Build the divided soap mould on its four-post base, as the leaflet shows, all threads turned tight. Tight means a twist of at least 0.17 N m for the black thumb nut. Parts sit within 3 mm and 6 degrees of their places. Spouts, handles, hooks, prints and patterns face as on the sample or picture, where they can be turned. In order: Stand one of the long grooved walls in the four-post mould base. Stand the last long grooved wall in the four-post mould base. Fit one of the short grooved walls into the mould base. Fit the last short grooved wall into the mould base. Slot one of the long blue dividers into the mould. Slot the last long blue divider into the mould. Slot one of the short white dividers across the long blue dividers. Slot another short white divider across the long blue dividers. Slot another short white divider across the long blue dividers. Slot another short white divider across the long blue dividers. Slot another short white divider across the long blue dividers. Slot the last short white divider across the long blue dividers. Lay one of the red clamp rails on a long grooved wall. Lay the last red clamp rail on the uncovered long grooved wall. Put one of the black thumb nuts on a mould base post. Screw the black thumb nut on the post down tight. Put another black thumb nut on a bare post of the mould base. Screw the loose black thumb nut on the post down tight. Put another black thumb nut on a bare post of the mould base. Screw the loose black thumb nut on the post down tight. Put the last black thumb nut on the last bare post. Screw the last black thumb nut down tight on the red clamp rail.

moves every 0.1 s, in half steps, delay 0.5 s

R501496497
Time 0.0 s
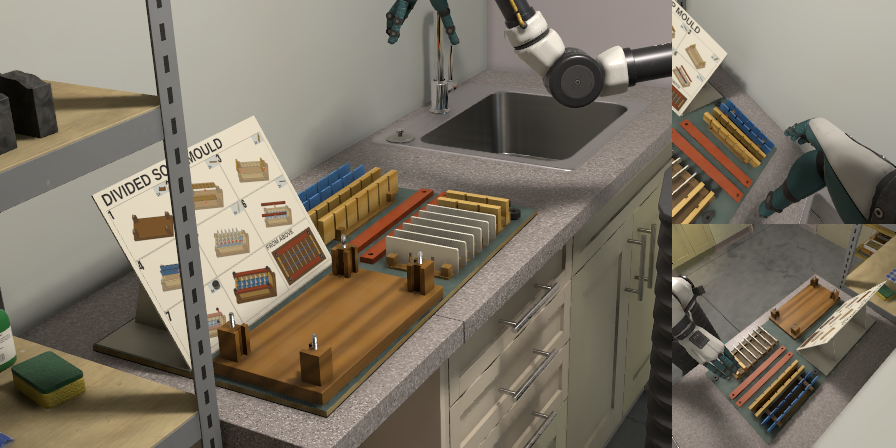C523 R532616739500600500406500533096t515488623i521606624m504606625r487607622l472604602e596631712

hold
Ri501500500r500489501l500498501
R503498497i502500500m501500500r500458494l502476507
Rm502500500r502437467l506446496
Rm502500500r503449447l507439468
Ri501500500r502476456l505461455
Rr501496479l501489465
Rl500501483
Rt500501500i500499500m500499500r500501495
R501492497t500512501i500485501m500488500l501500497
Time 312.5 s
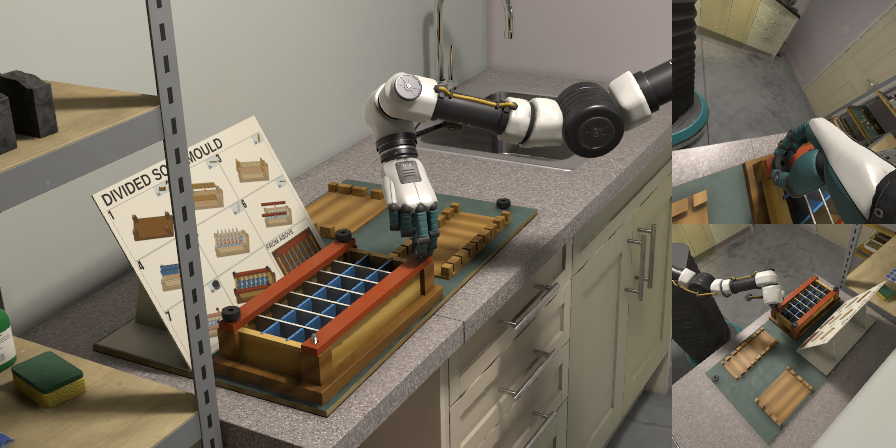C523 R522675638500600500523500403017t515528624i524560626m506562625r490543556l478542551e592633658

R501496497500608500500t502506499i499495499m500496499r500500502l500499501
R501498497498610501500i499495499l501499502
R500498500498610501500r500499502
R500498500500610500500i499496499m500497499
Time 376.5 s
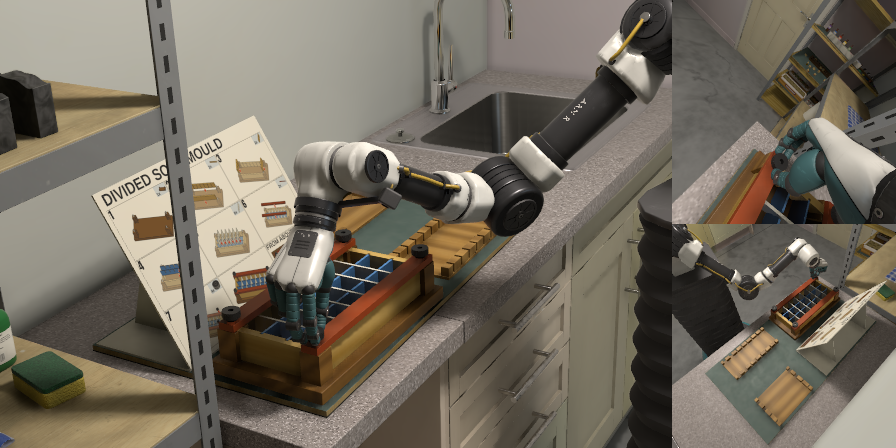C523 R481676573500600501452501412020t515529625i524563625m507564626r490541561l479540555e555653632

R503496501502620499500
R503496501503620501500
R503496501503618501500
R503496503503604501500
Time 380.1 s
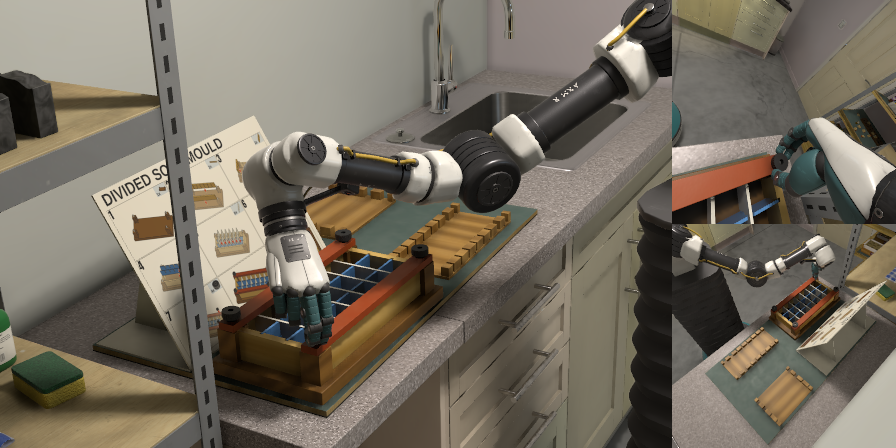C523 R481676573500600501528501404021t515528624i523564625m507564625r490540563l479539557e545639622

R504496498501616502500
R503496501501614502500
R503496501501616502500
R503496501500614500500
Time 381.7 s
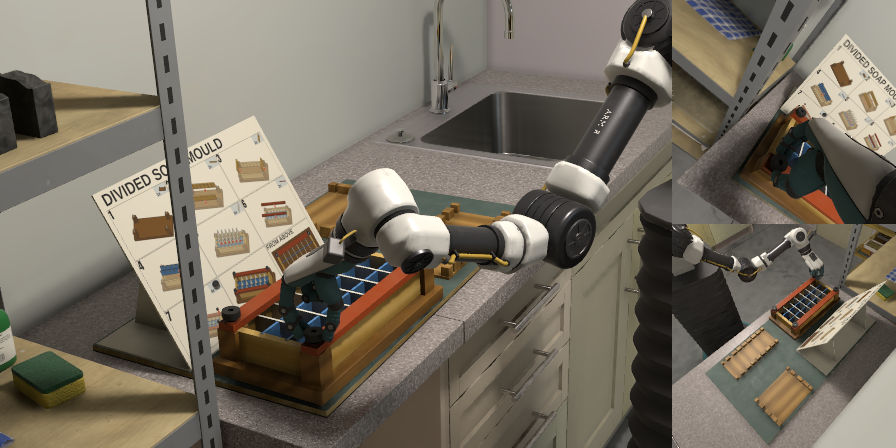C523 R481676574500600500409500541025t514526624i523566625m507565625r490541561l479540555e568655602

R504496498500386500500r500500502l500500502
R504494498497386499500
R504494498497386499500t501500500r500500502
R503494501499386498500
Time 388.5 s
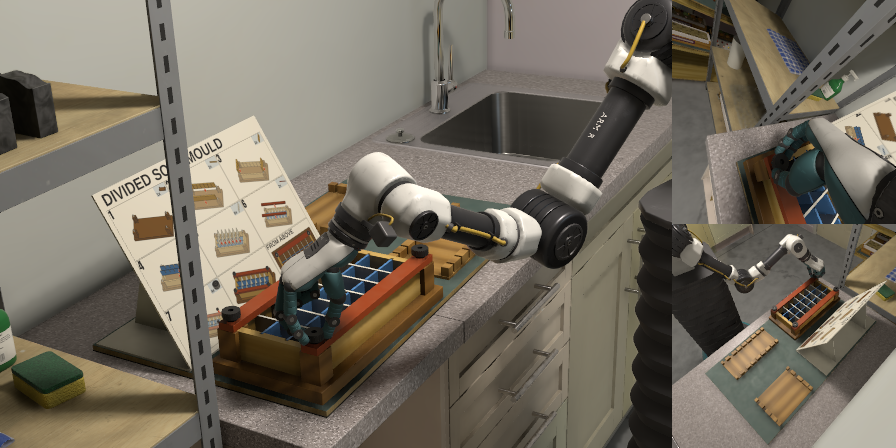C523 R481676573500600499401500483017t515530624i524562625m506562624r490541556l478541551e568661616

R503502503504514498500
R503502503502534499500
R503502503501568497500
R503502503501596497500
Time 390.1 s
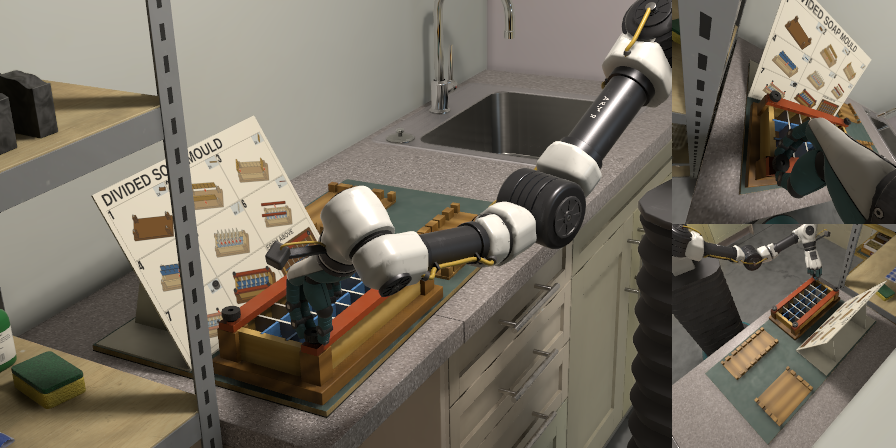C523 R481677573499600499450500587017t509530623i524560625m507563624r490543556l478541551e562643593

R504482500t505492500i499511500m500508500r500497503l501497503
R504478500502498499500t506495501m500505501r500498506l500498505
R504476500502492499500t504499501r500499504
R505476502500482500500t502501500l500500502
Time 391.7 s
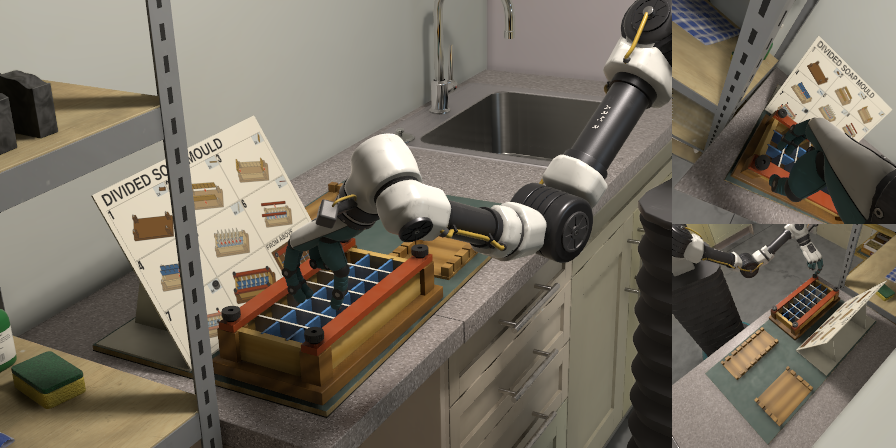C523 R484664575500600500418500557038t515520624i524573625m506574626r490541565l478539559e566651598

R511476500500476500500
R507486501500484500500
hold
hold
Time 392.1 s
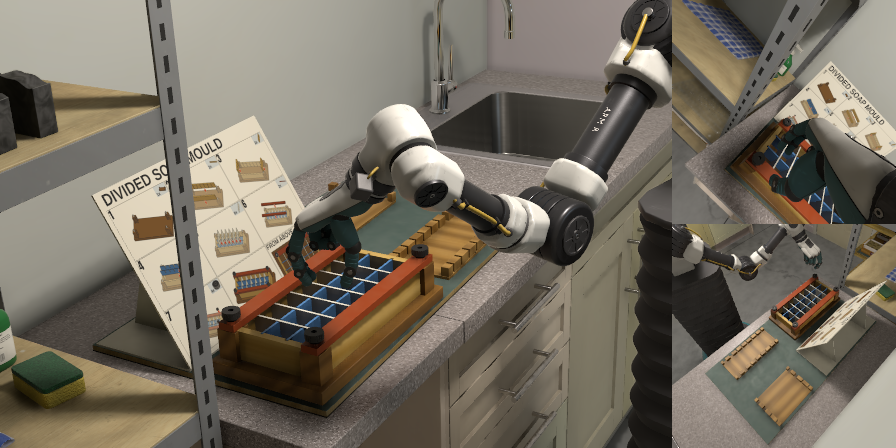C523 R487656575500600500405500531038t515520624i524573625m506574626r490541566l478539560e567653601

hold
hold
hold
hold
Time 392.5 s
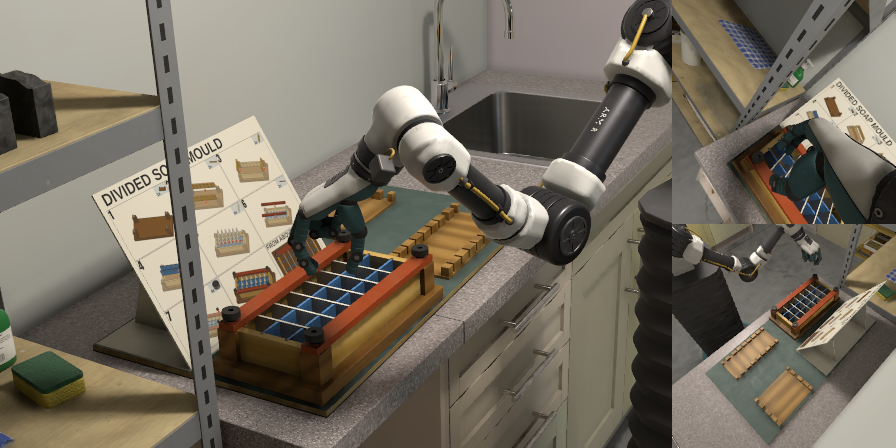C523 R489652575500600500401500515038t515520624i524573625m506574626r490541566l478539560e566654603

hold
hold
hold
hold
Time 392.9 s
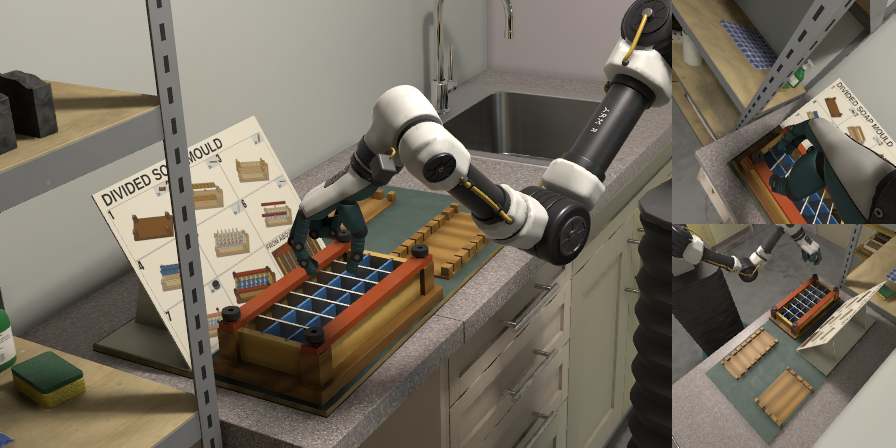C523 R489652575500600500401500515038t515520624i524573625m506574626r490541566l478539560e566654603

hold
hold
hold
hold
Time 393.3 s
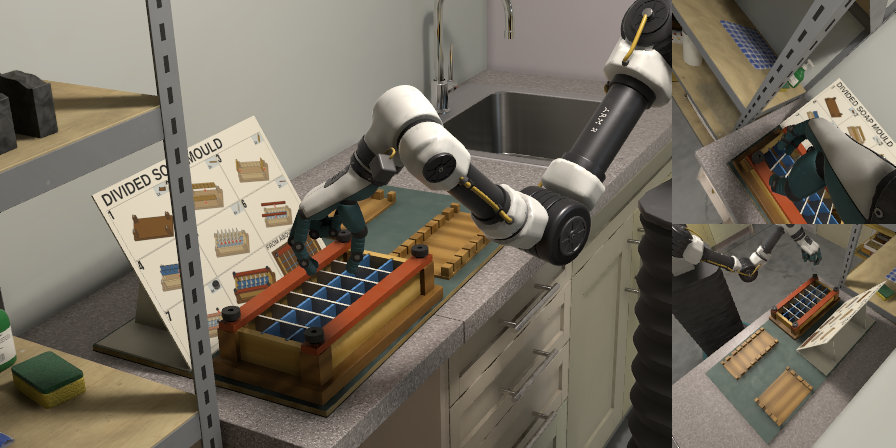C523 R489652575500600500401500515038t515520624i524573625m506574626r490541566l478539560e566654603

done
